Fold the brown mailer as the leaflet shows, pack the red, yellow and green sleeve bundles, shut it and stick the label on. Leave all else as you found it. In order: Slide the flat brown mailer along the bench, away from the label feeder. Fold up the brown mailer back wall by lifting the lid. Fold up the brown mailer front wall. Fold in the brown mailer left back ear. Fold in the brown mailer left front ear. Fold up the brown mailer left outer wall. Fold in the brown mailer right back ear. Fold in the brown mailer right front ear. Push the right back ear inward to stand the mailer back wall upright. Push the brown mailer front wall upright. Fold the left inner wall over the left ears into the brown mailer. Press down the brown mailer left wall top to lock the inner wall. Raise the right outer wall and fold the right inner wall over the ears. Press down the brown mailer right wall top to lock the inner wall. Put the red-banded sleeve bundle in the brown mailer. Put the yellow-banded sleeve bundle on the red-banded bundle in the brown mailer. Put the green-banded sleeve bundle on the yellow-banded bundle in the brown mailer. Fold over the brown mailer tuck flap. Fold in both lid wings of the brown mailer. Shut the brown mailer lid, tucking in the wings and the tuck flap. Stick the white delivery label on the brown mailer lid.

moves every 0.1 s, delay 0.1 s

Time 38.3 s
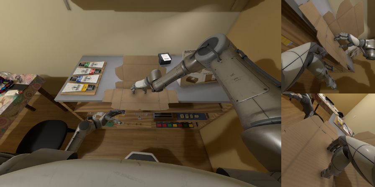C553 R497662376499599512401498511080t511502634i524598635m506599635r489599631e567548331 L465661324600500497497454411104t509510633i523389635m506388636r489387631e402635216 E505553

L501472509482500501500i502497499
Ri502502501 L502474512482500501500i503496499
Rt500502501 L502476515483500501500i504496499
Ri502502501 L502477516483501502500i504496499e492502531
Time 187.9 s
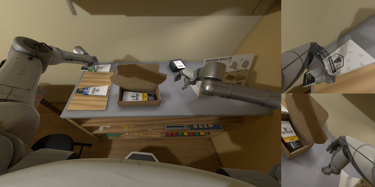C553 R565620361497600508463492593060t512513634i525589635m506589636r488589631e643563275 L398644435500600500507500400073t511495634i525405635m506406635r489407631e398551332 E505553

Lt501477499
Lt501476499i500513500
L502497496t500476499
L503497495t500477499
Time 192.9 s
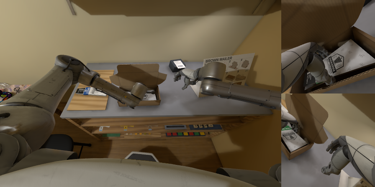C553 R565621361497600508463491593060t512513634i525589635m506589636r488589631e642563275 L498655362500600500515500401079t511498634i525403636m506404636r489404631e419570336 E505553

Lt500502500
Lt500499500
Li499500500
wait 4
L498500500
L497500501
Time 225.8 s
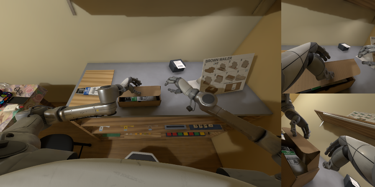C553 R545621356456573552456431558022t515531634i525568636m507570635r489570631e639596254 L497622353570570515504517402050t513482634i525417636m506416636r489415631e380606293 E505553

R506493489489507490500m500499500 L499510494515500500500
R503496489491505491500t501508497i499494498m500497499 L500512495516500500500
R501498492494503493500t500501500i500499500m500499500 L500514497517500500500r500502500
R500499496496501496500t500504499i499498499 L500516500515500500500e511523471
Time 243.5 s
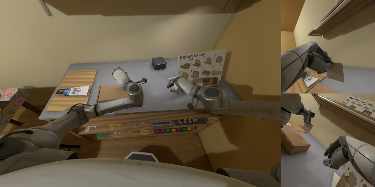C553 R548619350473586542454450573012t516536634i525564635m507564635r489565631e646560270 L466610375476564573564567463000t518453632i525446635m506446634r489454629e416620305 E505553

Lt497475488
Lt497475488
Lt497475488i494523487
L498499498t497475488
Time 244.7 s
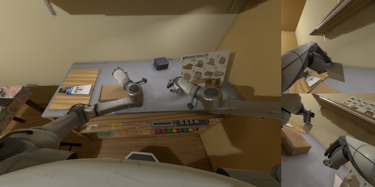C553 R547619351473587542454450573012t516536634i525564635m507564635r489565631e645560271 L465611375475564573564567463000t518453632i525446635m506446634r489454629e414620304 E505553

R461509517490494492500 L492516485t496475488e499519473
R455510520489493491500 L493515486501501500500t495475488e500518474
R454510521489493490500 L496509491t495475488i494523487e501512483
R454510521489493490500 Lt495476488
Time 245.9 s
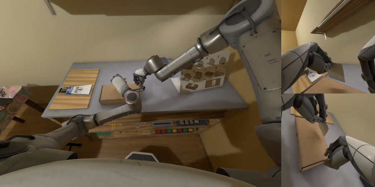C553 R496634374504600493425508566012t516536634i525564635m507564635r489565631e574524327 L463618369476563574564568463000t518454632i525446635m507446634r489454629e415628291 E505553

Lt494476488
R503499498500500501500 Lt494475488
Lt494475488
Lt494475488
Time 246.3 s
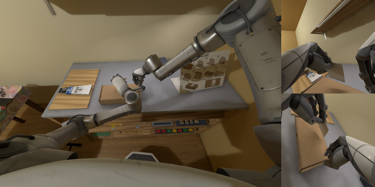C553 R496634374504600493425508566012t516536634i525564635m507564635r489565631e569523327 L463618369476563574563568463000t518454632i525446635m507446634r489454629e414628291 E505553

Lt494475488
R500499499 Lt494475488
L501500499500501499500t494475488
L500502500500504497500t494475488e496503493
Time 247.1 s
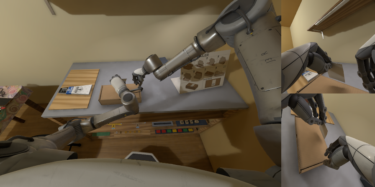C553 R496634374504600493425508566012t516536634i525564635m507564635r489565631e570523327 L463619370487564575564564457000t518454632i525446635m507446634r489454629e412630287 E505553

L500504501500508495500t494475488
L500504501500508494500t494475488
L499505501501507495500t494475488
L499506500501505496500t494475488
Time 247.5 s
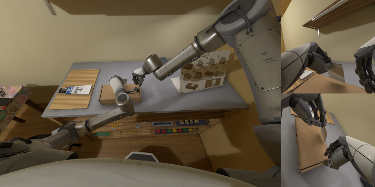C553 R496634374504600493425508566012t516536634i525564635m507564635r489565631e570523327 L464622371501565576564558450000t518454632i525446635m507446634r489454629e406630282 E505553

L500507499500503498500t494475488
L501509497t494475488
L501511493t494475488
L502512488t494475488m499506497
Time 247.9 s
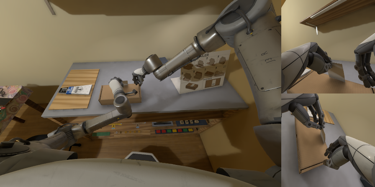C553 R496634374504600493425508566012t516536634i525564635m507564635r489565631e570523327 L464625370505564576563557448000t518454633i525446635m507446634r489454629e403630280 E505553

R494500499 L502514484t494475488e497503490
R481502501 L502517483t494475488
R467504503 L501518485t494475488
R458505504 L501518488t494475488
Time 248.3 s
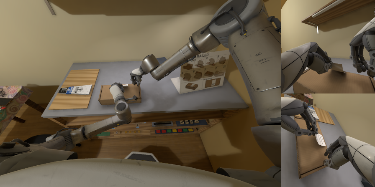C553 R490635375504600493425508566012t516536634i525564635m507564635r489565631e566524328 L464632364505564576563557448000t518454633i525446635m506447634r489454629e402632275 E505553

R458506502 L501517490t494475488
R462508499 L501516492t494475488
R469509497 L501514493t494475488e498500496
R476509496e479516500 L502513495t494475488
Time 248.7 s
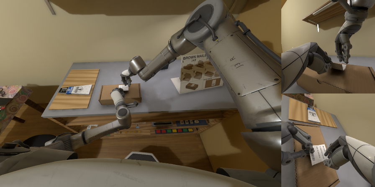C553 R473638376505600492425509566012t516536634i525564635m507564635r489565631e549527329 L465640361505564576564557448000t518454633i525446635m506447634r489454629e402633269 E505553

R485510497e491518501 L502510497t496486494i496514493m500503498
R494512498e499519502 L500508500t499500500i499503499m500502499
R499512500e502517502 L499506502t500502500i500503499m500503498r500499500
R500509500e505515502 L499501503t500501500i504502499m500501499
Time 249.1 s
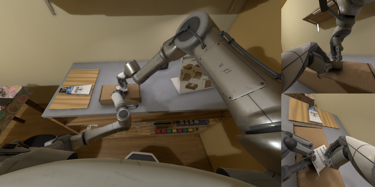C553 R467643376504600493425508566012t516536634i525564635m507564635r489565631e543533329 L465643360505564577563557448000t518455633i522443636m506445634r489454629e402633269 E505553

R501505499e504512502 L499500503500500499500t500501500m500499500r500497501
R502504498m500502501 L498499503i500500499
Ri500502501m500503501 Lt499503499i500497499m500495500r500494501
Ri500503502 L499498502t498509500i501489500m500490501r500487501
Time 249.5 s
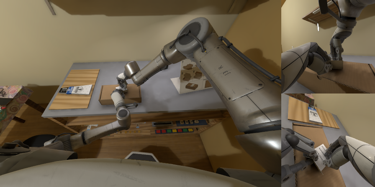C553 R467644376504600493425507566010t516536634i525563634m507562634r489565631e545537330 L464643361505564576564557448000t517458633i525443635m506445634r489452629e401633270 E505553

Rm500504502 L499498501t498511501i500489500m500490501r500484502
Ri500504502m500504502 Lt498512502i500493501
Rm500504502 L501499498t498511502r500492501
Ri501505501 L501500496t498510502m501499500
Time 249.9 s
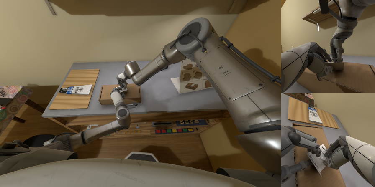C553 R467644377504600493425507566011t516536634i524562635m506564635r489565631e545537330 L464642362506564577564557448016t516465633i525432635m506434635r489436631e401633270 E505553

Rm500504502 L501501495i500501500
Ri501506501 L502500494
L502499492
Ri501507502m500505503 L502499490t499503501
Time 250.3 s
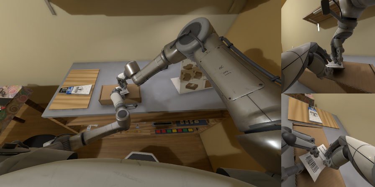C553 R467644376504600493425507566011t516536634i524562635m506563634r489565631e545537330 L464643360505564577564557448020t515470634i525433635m507434635r489433631e401633268 E505553

Rm500506503 L502498487t499503501
Ri501508503 L502497486t500503501
Ri501508503m500507504 L502497486t500502500
Ri501509503m500508504 L503498485
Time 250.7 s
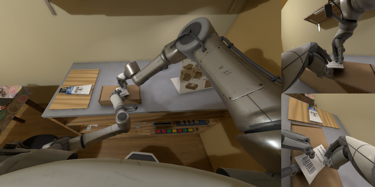C553 R467644376504600493425507566010t516536634i525562635m506563634r489565631e545537330 L464642356505564577564557448020t515470635i525433635m507434635r489433631e401634266 E505553

Ri501510503 L502497486t500501499e498500496
Ri501511503m501509504 L502497490t500501500
Ri501511502
Rm501509503 Lt500499500
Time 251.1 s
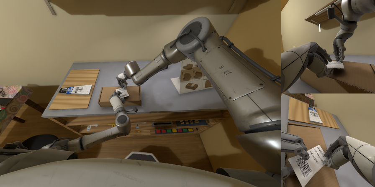C553 R467644376504600493425507566010t516536634i525562635m506563635r489565631e545537330 L464642353505564577564557448020t515470635i525433635m507434635r489433631e400634264 E505553

Ri501511502
Rm500510503 L502497498499501502500t500500499i500498500m500498500r500498500
Ri502510502 L502498501499501507500t500499499
L504498504498501511500t500498499
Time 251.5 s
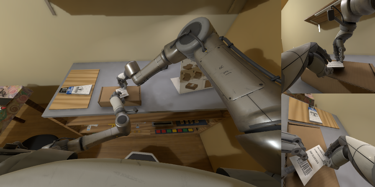C553 R467644377504600493425507566013t516536634i525565635m507565635r489565631e545537331 L464642352504565576562558447020t515469634i525433635m507433635r489432631e400634265 E505553

L505498504498501515500t500498500
Rm500508504 L506498503497501518500
L507498503497501518500e507498518
R501502499i501509503 L506498504497501518500e506497518
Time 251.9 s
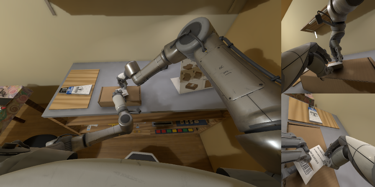C553 R467644377504600493425507566013t516536634i525566635m506565635r489565631e545537330 L466641354488567574544570444020t516467634i525432635m507432635r489431631e403634271 E505553

R502495498500502499500m500507504e504499500 L506498504497501518500e506497516
R505490497e511497501 L506498503498501515500e506497513
R511489496i500497499 L505499501498501511500
R520490493500497501500i499492498m500495498 L503499499499501508500t500497500i500503500m500502500r500503500
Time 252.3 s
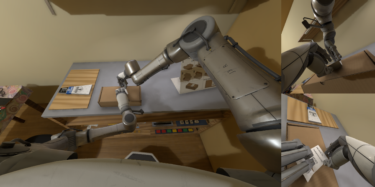C553 R468642375505600493426508567020t516536634i526573638m506572639r489565631e548536329 L468641354475565572528576441019t516467634i525432635m507432635r489431631e405633274 E505553

R531495491501493502500i499492498m500493497 Lt501496500i500505500m500504500r500505500
R539499490501490502500m500494497 L502500497t501496500
R542502490501489502500 L502501497t501496500i500505500m500504500r500505500
R535504492501491501500m500499499 L501501497t501496500i500505500m500504500r500505500
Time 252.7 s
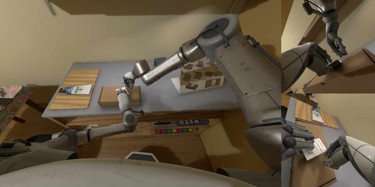C553 R481640372503600496419505559013t516536634i525565636m506565636r489565631e563536330 L468641354472564572524577441011t516463634i525436635m507435635r489436631e405633276 E505553

R523508494500494500500 Li500505500m500504500r500505500
R511510496500497500500 L500500497t501496500i500505500m500504500r500505500
R503510498 L500501497t501496500i500505500m500504500r500505500
R501507499 Lm500505500
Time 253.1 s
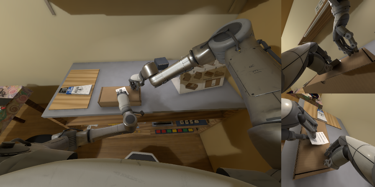C553 R490644371502600497415504552012t516536634i525565636m506565635r489565631e573539329 L468641353472564572524577440001t517458634i525442636m507441635r489443631e405633275 E505553

Lt501496500i500502499m500504500
Lt500495498i499505498m500501499r500502500
R501503499 Lt502481492i497512495m499504497r500504500
L500497500t504468484i495519491m499508495
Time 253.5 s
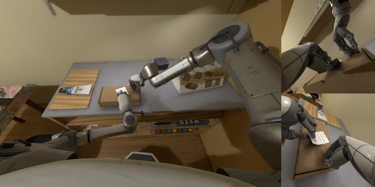C553 R490644371502600497415503552012t516536634i525564635m506564635r489565631e574540329 L468642353472564572524577441000t517458634i526443636m507443635r489445631e406633275 E505553

Rm500501501 L499493503t505464481i495522489m499509495
L498489506t504466482
Rm500502501 L498488507t504467482i494522489m499509495
L497489508t503468483
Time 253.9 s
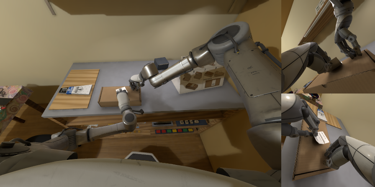C553 R489645371502600497415503552011t516536634i525564635m506564635r489565631e574540329 L467638356472564572524577441000t518454633i524444636m506444634r489448631e405632276 E505553

Ri500501500 L497489508499500500500t503469484
Ri500502500 L497488508t503469484e497495510
Rm500503502 L497488507499501500500t503469484e496494510
Ri500502501 L497489507499501500500t503469484e495494508
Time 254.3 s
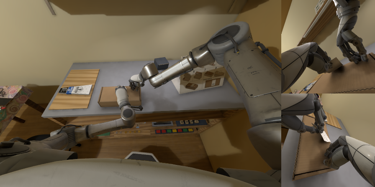C553 R489644371502600497415503552012t516536634i525564635m506564635r489565631e573540329 L466634359472565571524576440000t518454633i524444635m506444634r489448631e404631279 E505553

L497489507498502499500t503469484
Rm501503502 L497489508498502499500t502469484
R502503499499500500500 L497490508498502499500t502469484
Ri501502501 L497490508t502469484
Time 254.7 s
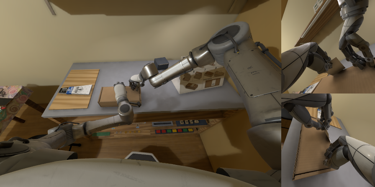C553 R489644371502600497415503552012t516536634i525564635m507564635r489565631e573540329 L465630363475567570523574437000t518454633i524444635m506444634r489448631e402628282 E505553

Rm500504502 L497489507499502500500t502469484
L498488506499503500500t502469484
R501503498 L498488505t501469484
L498488505501502500500t501469484
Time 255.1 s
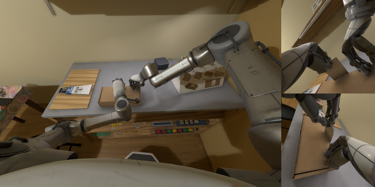C553 R490644371502600497415503552012t516536634i525564636m507564635r489565631e573540329 L463625366478569569521573435000t518454633i524444635m506444634r489448631e400626284 E505553

L498488505501503500500t501469484
Ri500502500 L498488504501503500500t501469484e491492507
Rm500504502 L499489502502504500500t501469484
L500490501502505501500t501469484
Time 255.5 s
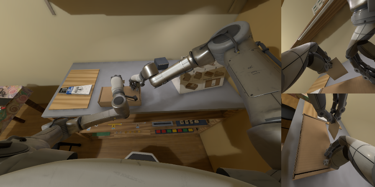C553 R490644371502600497415503552012t516536634i525565635m507564635r489565631e573539329 L462620368481568571519574435000t518454633i524444635m506444634r489448631e397623286 E505553

L501491499502507501500t500469484
L503492496502509500500t500470484
Rm500505502 L505494493502511500500t500470484
L505496492502511500500t500470484
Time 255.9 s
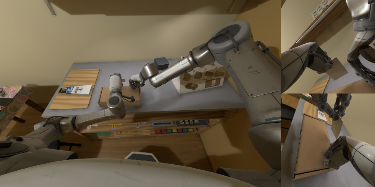C553 R490644371502600497415503552012t516536634i525565635m506564635r489565631e573539329 L463617368489566575510575435000t518454633i524444635m506444634r489448631e391620286 E505553

L504497493502510500500t500470484i495523488
Rm500505503 L503498495501507500500t500470485e487490500
L502498498t499470485e494493503
Ri501501501 L502499500500501500500t499470484i495522489e499498502
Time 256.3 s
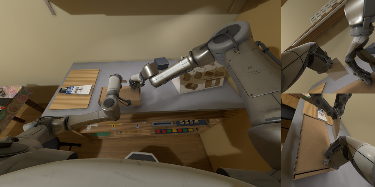C553 R490644371502600497415503552012t516536634i525565635m506564635r489565631e574539329 L465616366498564577502577436000t518455633i525445635m506443634r489448631e384616285 E505553

Lt499470484
Lt499470484
Ri500501500m501506503 L500502498t499470485
L501509497500500499500t499470484
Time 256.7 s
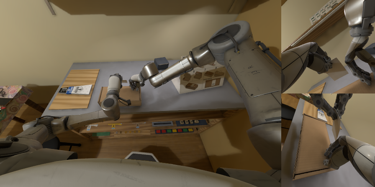C553 R490644371502600497415503552012t516536634i525565636m506564635r489565631e573539329 L465616366498564577502577436000t518454633i524444635m506443634r489448631e384615285 E505553

L501515496t498470484
L501517496500499498500t498470484
L502515496t498470485
Ri500499500 L502512497t498470485e501502498
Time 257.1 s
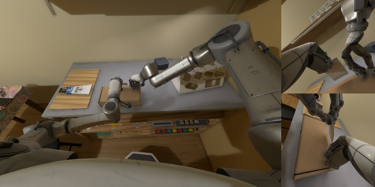C553 R490644371502600497415503552012t516536634i525565636m507564635r489565631e573539329 L466622364499564577504577436000t518455633i524444635m506443634r489448631e384618282 E505553

L501511498t498470485
L500510498t497470485
L501510494t497470485
Rm500507503 L501513489t497470485
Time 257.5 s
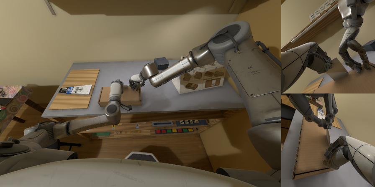C553 R490644371502600497415503552012t516536634i525565636m507564635r489565631e573539329 L466627363499564577504577436000t518455633i524444635m506443634r489448631e385619280 E505553

L501515486t497470485
L501517487t497470485i495523488
L501518489t497470485e501504493
L501518491t496470485e501503495
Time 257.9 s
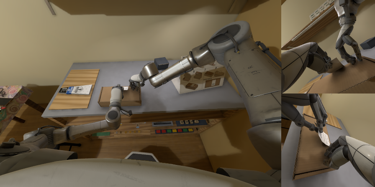C553 R490644371502600497415503552012t516536634i525564636m506564635r489565631e573539329 L466634358499564577505577436000t518455633i525445635m506443634r489448631e385621275 E505553

Rm500507503 L501517493t496470485i494521489e501503495
L501515494t496470484i494521489e502503495
L501511495t496470484
Rm501508503 Lt496470484
